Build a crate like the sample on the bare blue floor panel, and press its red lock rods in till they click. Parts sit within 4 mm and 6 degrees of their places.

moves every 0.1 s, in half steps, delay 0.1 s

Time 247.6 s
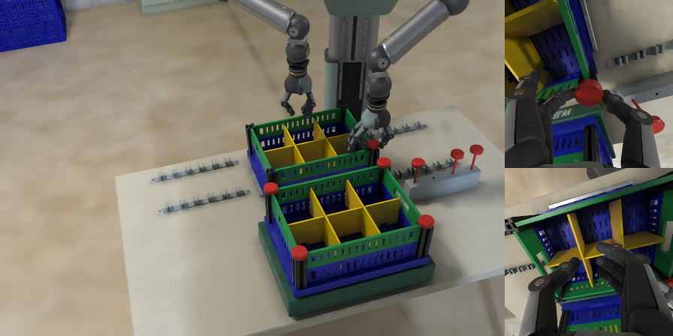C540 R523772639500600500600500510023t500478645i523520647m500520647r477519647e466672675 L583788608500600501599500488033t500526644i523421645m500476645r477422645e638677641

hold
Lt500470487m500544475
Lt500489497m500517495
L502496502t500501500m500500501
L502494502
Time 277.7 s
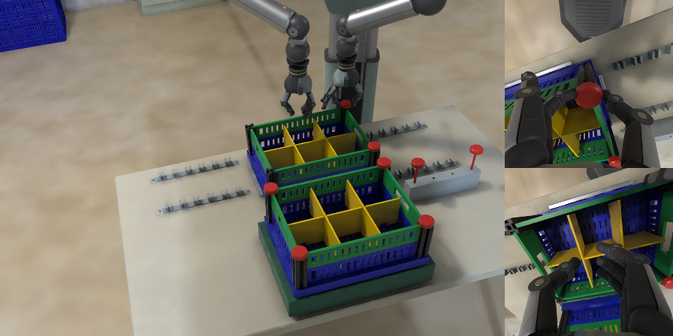C540 R523772639500600500600500510023t500478645i523520647m500520647r477519647e466671675 L567788671501600500599499487033t500527644i523416643m500476646r477421645e622678644

hold
L507498504
L505498507
L504498511
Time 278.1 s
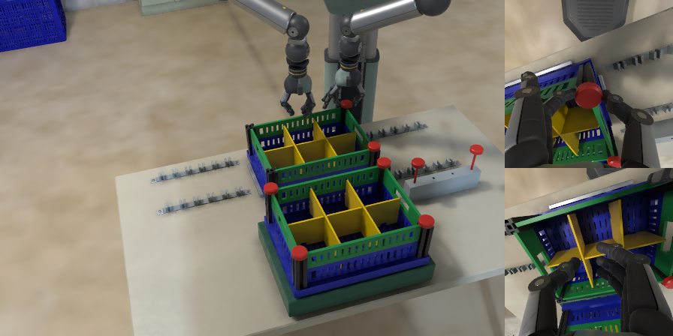C540 R522772639500600500600500510023t500478645i523520647m500520647r477519647e466671675 L568788672499600500599501487033t500526644i523416643m500475646r477421645e625678643

L504500513
L504500513
hold
hold
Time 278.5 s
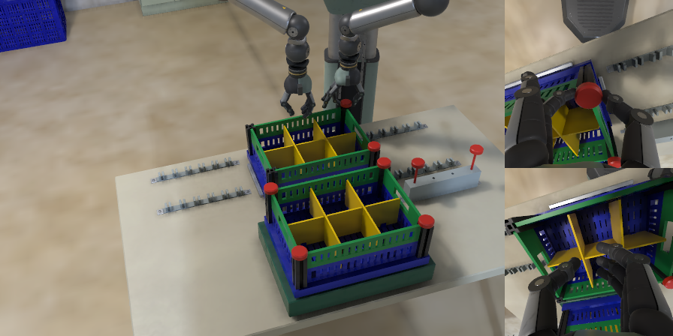C540 R522772639500600500600500510023t500478645i523520647m500520647r477519647e466671675 L568788673499600499599501487033t500526644i523416643m500475646r477421645e624678643

L501498504
L498498502501500496500
L496500501
L494498501
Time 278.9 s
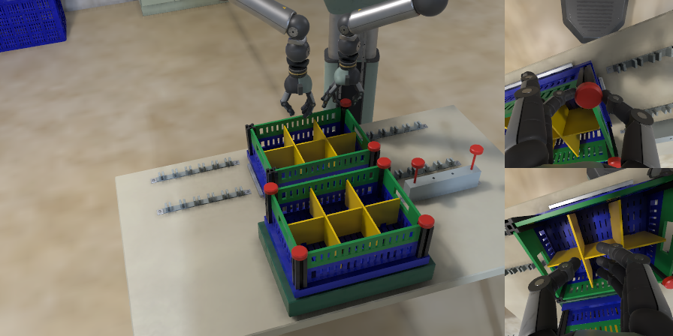C540 R523772639500600500600500510023t500478645i523520647m500520647r477519647e466671675 L567788673500600500599500487033t500526644i523416643m500475646r477421645e622678644

L494498501500500498500
L492498498501500496500
hold
hold
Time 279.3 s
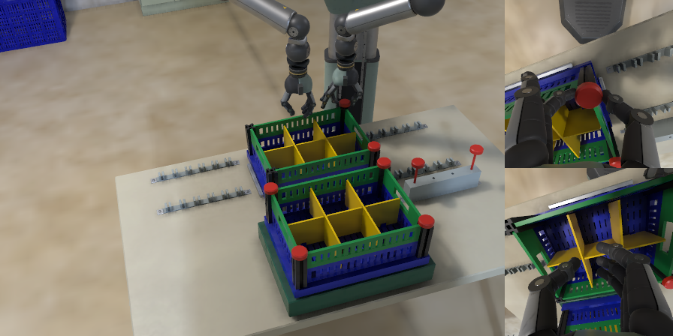C540 R523772639500600500600500510023t500478645i523520647m500520647r477519647e466671675 L566788673503600500599497487033t500526644i523416643m500476646r477421645e620678644

hold
L497498495
L498498491
L498498491
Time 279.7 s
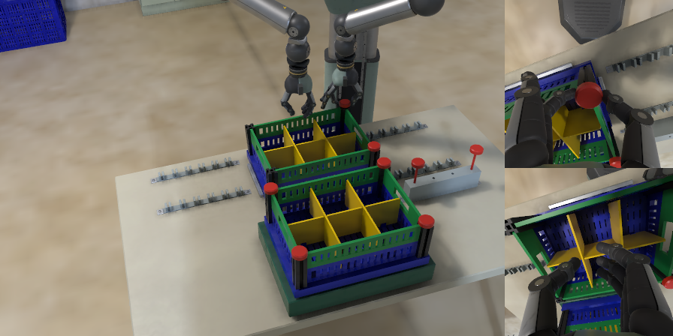C540 R523772639500600500600500510023t500478645i523520647m500520647r477519647e466671675 L566788673503600501599497486033t500526644i523416643m500476646r477421645e620678644

L498498489
hold
L499498496
L502498498498498502500
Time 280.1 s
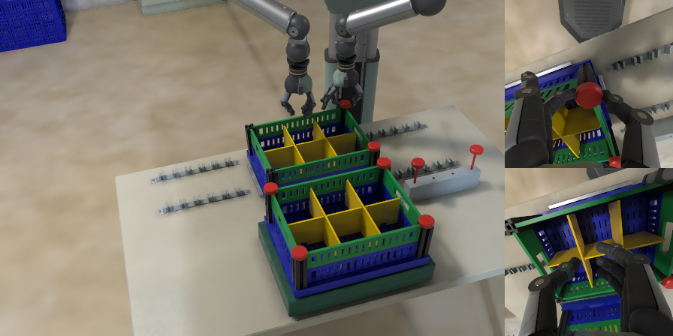C540 R523772639500600500600500510023t500478645i523520647m500520647r477519647e466671675 L567788671502600501599498486033t500527644i523416643m500476646r477421645e621678644

L506498501497498504500
L510498502
L514498503498500502500
hold
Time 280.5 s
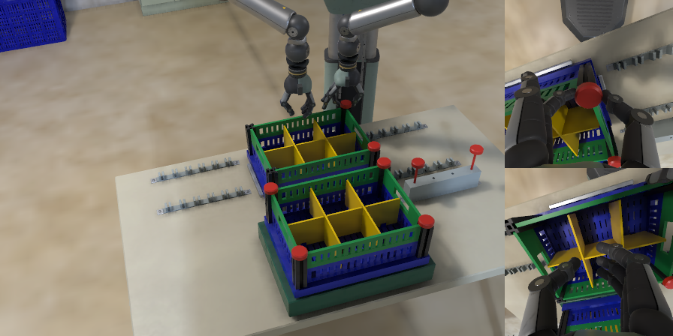C540 R522772639500600501600500510023t500478645i523520647m500520647r477519647e466671675 L568788671500600499599500487033t500526644i523416643m500475646r477421645e624678643

L507498504
L505498507
L504498509
L504498511
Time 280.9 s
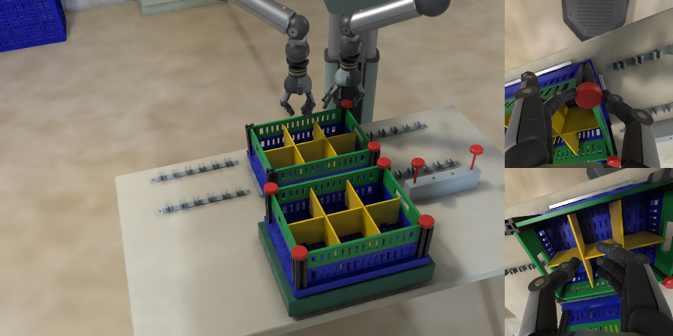C540 R522772639500600500600500510023t500478645i523520647m500520647r477519647e466671675 L568788672499600499599501487033t500526644i523416643m500475646r477421645e625678643

L504500511
hold
L505498507
L501498504
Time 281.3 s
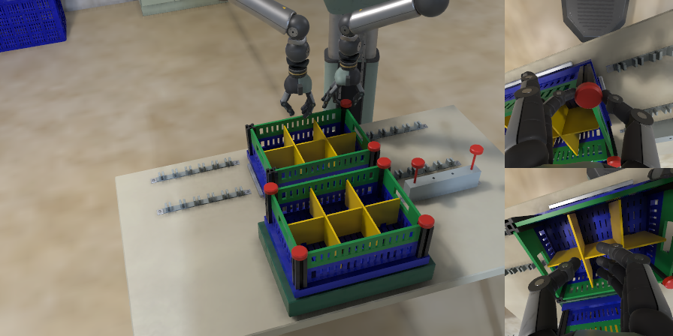C540 R523772639500600500600500510023t500478645i523520647m500520647r477519647e466671675 L568788673499600499599501487033t500526644i523416643m500475646r477421645e624679643

L499498504501500496500
L498498502t500462481m500554463r500501500
L494500501501500496500
L494500501
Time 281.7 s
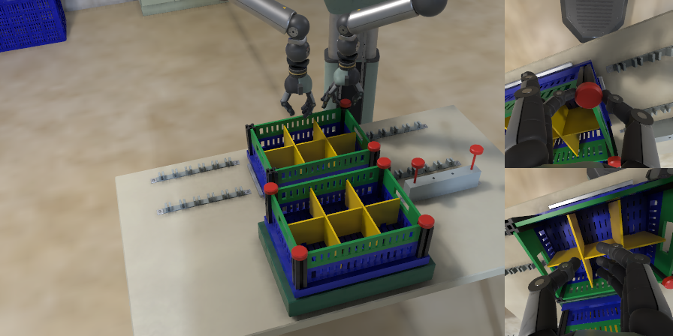C540 R523772639500600500600500510023t500478645i523520647m500520647r477519647e466671675 L567788673501600499599499487033t500526644i523416643m500475646r477422645e622679644

L494498501500500498500
hold
L500498500
L502498498500500500500
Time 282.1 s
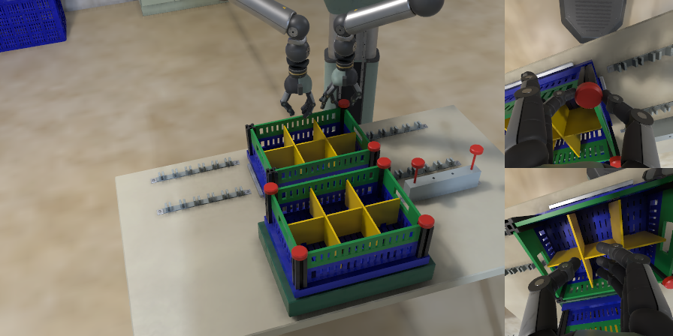C540 R523772639500600500600500510023t500478645i523520647m500520647r477519647e466671675 L566788673502600500599498487033t500526644i523416643m500475646r477422645e620679644

L503498496
L503498496500500498500
L503498496
hold
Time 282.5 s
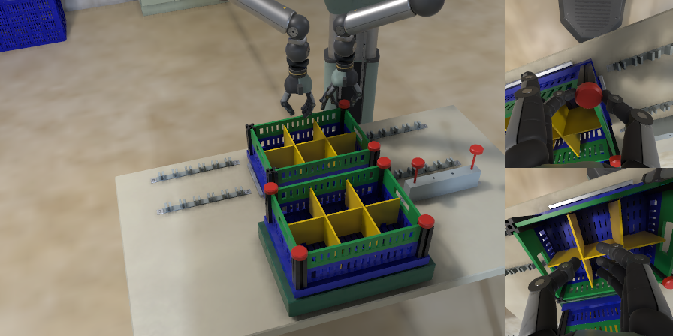C540 R523772639500600500600500510023t500478645i523520647m500520647r477519647e466671675 L566788672503600500599497487033t500526644i523416643m500475646r477422645e620679644

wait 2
L504500503
L503504505e498496500
L503506505
L502508502
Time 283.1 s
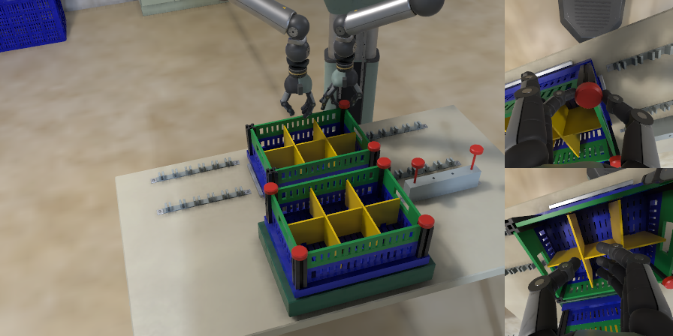C540 R523772639500600500600500510023t500478645i523520647m500520647r477519647e466671675 L566789672503600500599497487033t500526644i523416643m500475646r477422645e620678644

L502510502
L502510502
L502498502
hold
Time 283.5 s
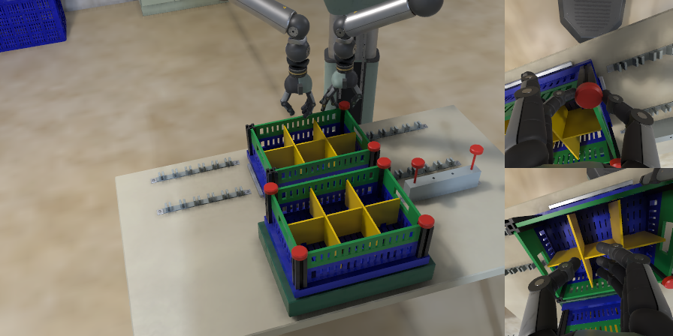C540 R523772639500600500600500510023t500478645i523520647m500520647r477519647e466671675 L566790672503600500599497487033t500526644i523416643m500475646r477422645e620679644

hold
hold
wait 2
Lt500470487i500496498m500544475
L502498502t500489497i500499499m500517495
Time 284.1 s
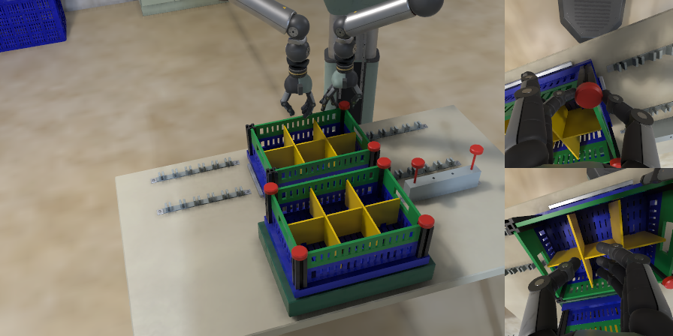C540 R523772639500600500600500510023t500478645i523520647m500520647r477519647e466671675 L566790672503600500599497487033t500526644i523416643m500475646r477422645e620679644

L502496502t500501500i500501500m500500501
Li500501501
L502496502m500500499
L502492502t500500499m500500499
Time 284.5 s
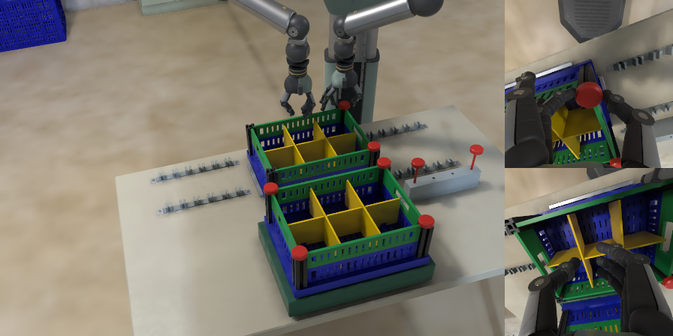C540 R523772639500600500600500510023t500478645i523520647m500520647r477519647e466671675 L566789672503600500599497487038t500529644i523416643m500474647r477422645e620679644

L500472502t500502500i500498499m500497500r500495498
L493456503500500502500t500507500i500492495m500493500r500489494
L469466504499500504500t500511500i500491494m500489500r500486492
L447490508499500504500t500509500i500488491m500492500r500486492
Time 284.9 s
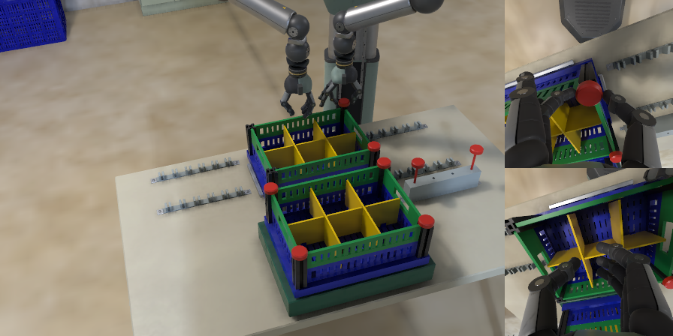C540 R523772639500600500600500510023t500478645i523520647m500520647r477519647e466671675 L564783672502600500599498487046t500533644i523411640m500469646r477416642e619675645

L458514508499500504500t500504500r500488492
L479528504i500496496r500490492
L496532501i500496497
L504534501t500499501i500493494r500496497
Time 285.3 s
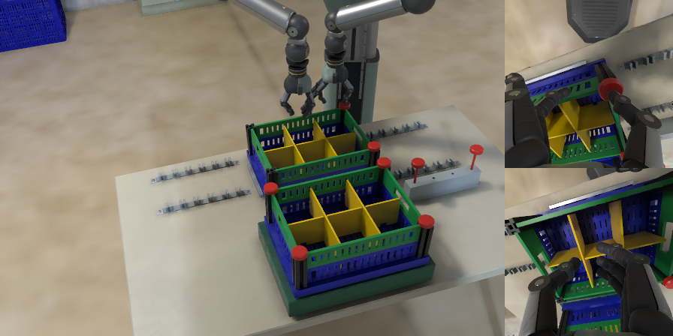C540 R522772639500600500600500510023t500478645i523520647m500520647r477519647e466671675 L556785673501600500599499487059t500540644i523403634m500463646r477403634e614678646

L506534501
L504530501t500498503i500496496r500496496e511518496
L504518501i500498498r500497497e518506493
L504504501
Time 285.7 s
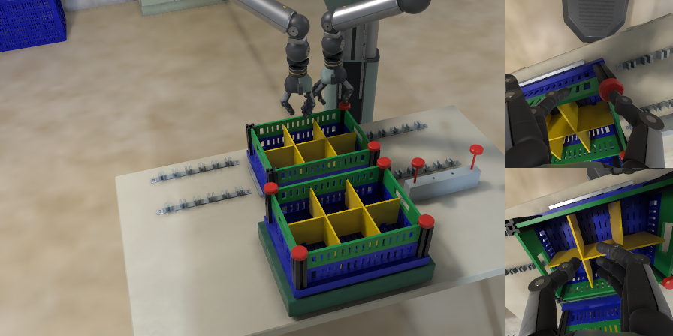C540 R523772639500600500600500510023t500478645i523520647m500520647r477519647e466671675 L556786673504600499599495487059t500540643i523398630m500463646r477400632e611678647

L504492501t500498503r500498498
L504484501
L505484503t500498501
Lt500500499
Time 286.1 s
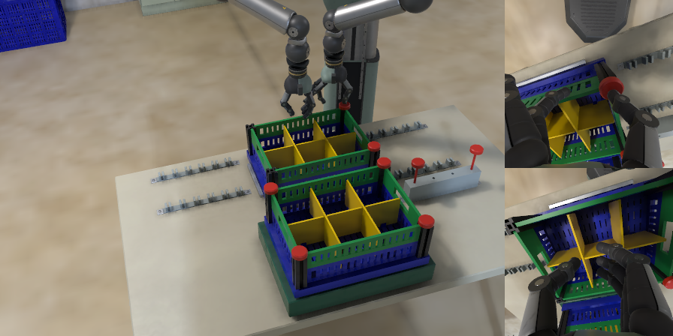C540 R523772638500600501600500510023t500478645i523520647m500520647r477519647e466672675 L556784672501600500599499487058t500538646i523397629m500463646r477398629e614676646

hold
hold
hold
hold
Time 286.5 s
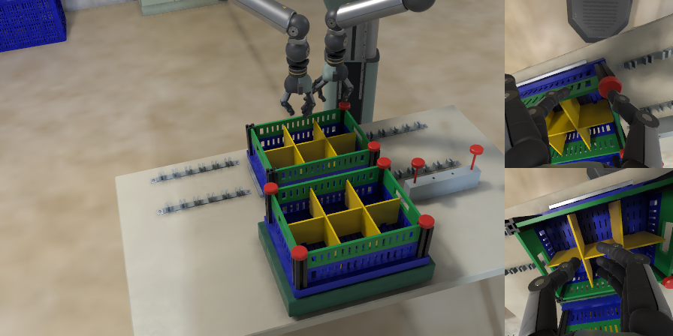C540 R522772639500600500600500510023t500478645i523520647m500520647r477519647e466672675 L556783673500600500599500487058t500538645i523397629m500463646r477398629e615676646

L516484493500502500500
L534470480500506500500
L565474460500512500500
L590484445502516500500
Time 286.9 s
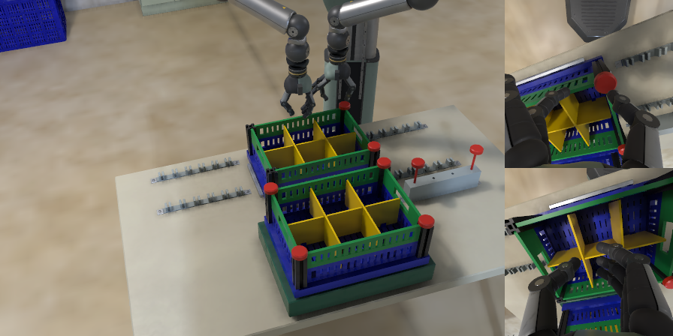C540 R522772639500600500600500510023t500478645i523520647m500520647r477519647e466672675 L559780671500600500599500485058t500538645i523397629m500463646r477398629e619673645

L602492437502516500500e609474485
L605498431500518500500e609474493
L605500433500518500500e608482501
L605498435500518500500e606488509
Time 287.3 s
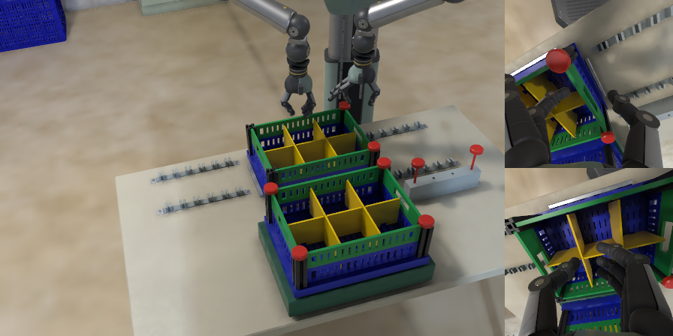C540 R523772638500600500600500510023t500478645i523520647m500520647r477519647e466671675 L583778654499600500596501471058t500538645i523397629m500463646r477398629e648667642

L605498435500518500500e601484516
L605500433502518500500
L605498431502518500500
L605498433500518500500
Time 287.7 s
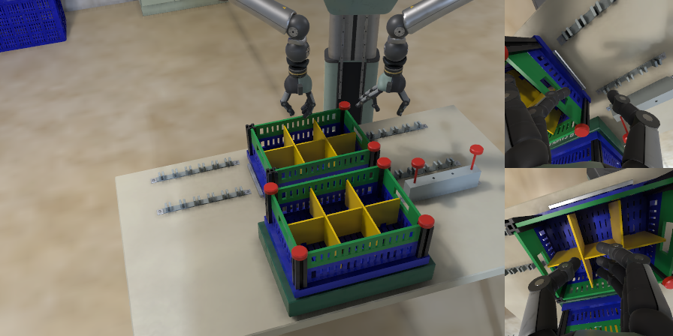C540 R523772639500600500600500510023t500478645i523520647m500520647r477519647e466671675 L603778641499600501591501459058t500538645i523397629m500463646r477398629e665664645

L603500433500518500500e578506530
L603498431500520500500e566514527
L601498432500520500500e564522529
L603498431498518500500e554522527
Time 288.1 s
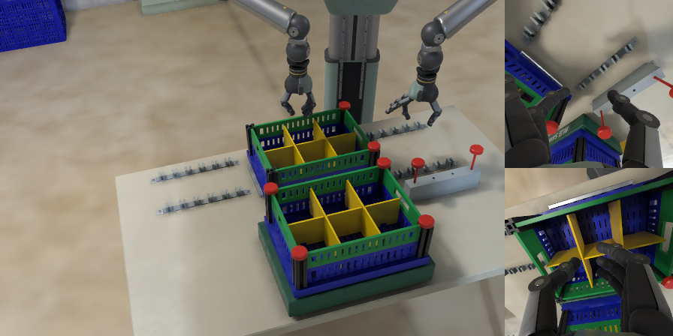C540 R523772639500600500600500510023t500478645i523520647m500520647r477519647e466671675 L629778623498600501584502445058t500538645i523397629m500463646r477398629e687666654

L603500433498518498500e537522520
L601498432500520498500e526520513
L589506440500518500500
L578510448500514500500
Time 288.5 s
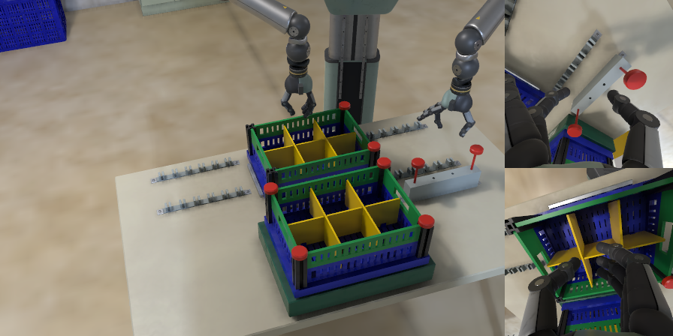C540 R523772639500600500600500510023t500478645i523520647m500520647r477519647e466671675 L649778610499600501576502436058t500538645i523397629m500463646r477398629e694669657

L554520464498510500500
L531524480498506500500e499530496
L511516494
hold
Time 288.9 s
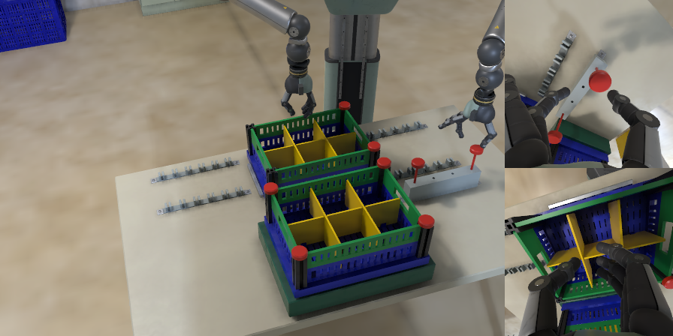C540 R523772639500600500600500510023t500478645i523520647m500520647r477519647e466671675 L662783601498600501571502430058t500538645i523397629m500463646r477398629e695673658

hold
hold
L500498502
L500498502
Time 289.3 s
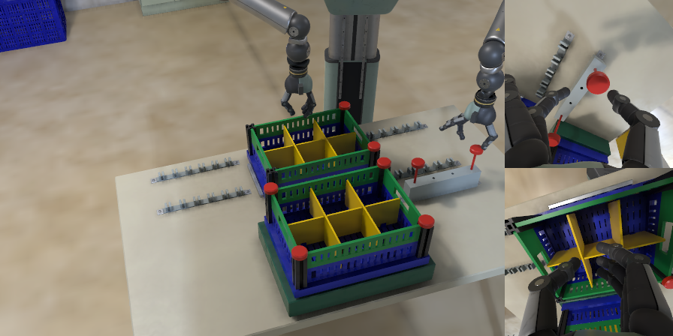C540 R523772639500600500600500510023t500478645i523520647m500520647r477519647e466671675 L663783601498600501571502430058t500538645i523397629m500463646r477398629e695674658

L498498502
hold
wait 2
L513500498498500498500
L526500493
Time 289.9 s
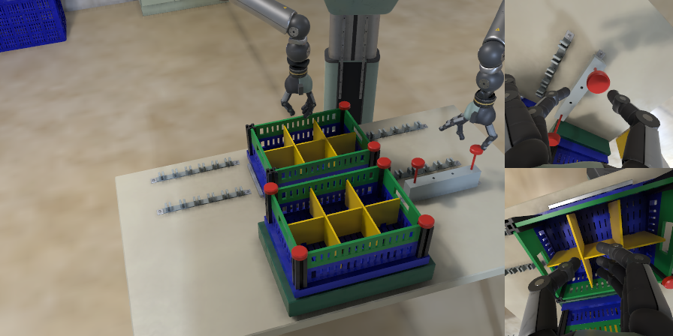C540 R523772639500600500600500510023t500478645i523520647m500520647r477519647e466671675 L662783601498600501571502430058t500538645i523397629m500463646r477398629e695674657

L519500496498500498500
L506498501
hold
hold
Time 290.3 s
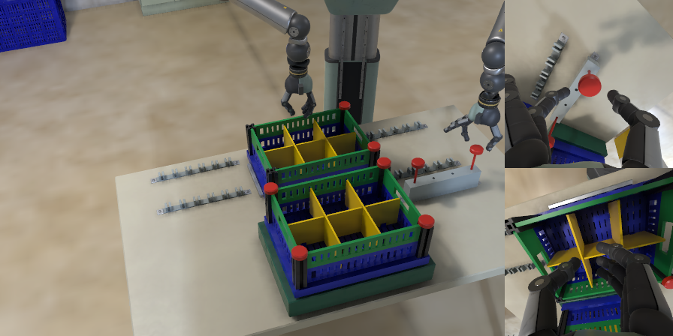C540 R523772639500600500600500510023t500478645i523520647m500520647r477519647e466671675 L666784599500600500571500429058t500538645i523397629m500463646r477398629e695674658

hold
hold
L500514502t500496500m500503500
L500530502t500493500m500507500
R500498502 L500534502t500490500m500510500
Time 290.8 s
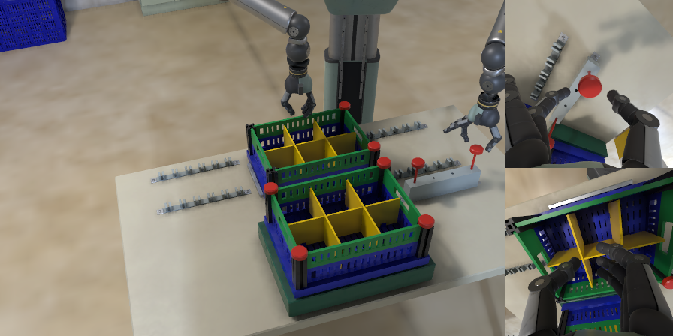C540 R523772639500600500600500510023t500478645i523520647m500520647r477519647e466671675 L666786600500600500571500429056t500537645i523397629m500464646r477398629e695675658

L500528502t500489500m500511500
L500516502t500494499i500501501m500507499r500501501
Lt500481494i500505504m500526491r500503503
Lt500471488i500506505m500542479r500505505
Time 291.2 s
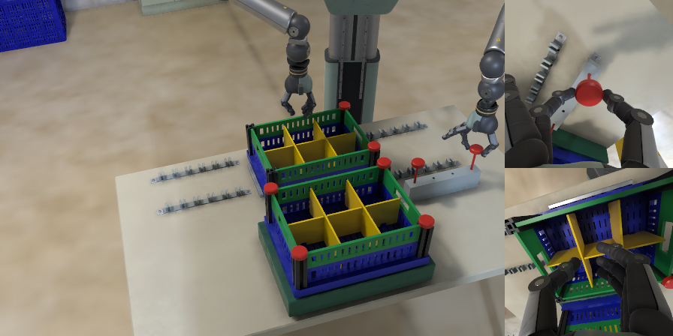C540 R523772639500600500600500510023t500478645i523520647m500520647r477519647e466671675 L666791599500600500571500430036t500528645i523399630m500474646r477398630e694679657

Lt500465483i500506505m500548471r500506505
L500498502i500506505m500548471r500506505
Lt500464482i500506505m500550469r500506505
Li500507505m500551468r500507505
